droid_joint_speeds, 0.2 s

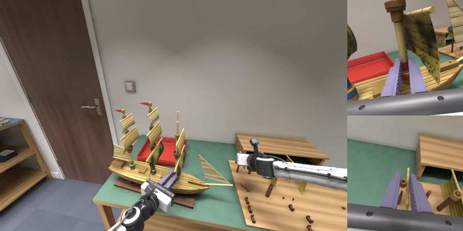R joints 82 60 -110 88 13 -43 -84, 669 -463 138, 81 -29 -51, -32 -95 3, 20. L joints 31 13 -58 79 -42 -8 76, 611 -96 132, 74 -66 -9, -66 -75 0, 15. Torso joints 389. Base. Camera 162 -14 623, 91 -14 -40, -15 -99 0

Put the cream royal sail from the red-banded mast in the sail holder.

[-0.08, -0.04, 0.01, -0.07, -0.08, 0.03, 0.08, 1.00, 0.00, 0.00, 0.00, 0.00, 0.00, 0.00, 0.00, 1.00, 0.000, 0.000, 0.000, 0.00]
